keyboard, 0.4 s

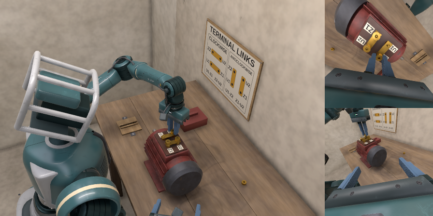R 50 845 533, 22 34 92, 98 -7 -20, 110. L 45 854 876, 0 100 1, -76 0 65, 18. Base. Camera 1074, 0 65 76, 100 0 0

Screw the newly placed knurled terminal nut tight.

L> a1 e51 x6
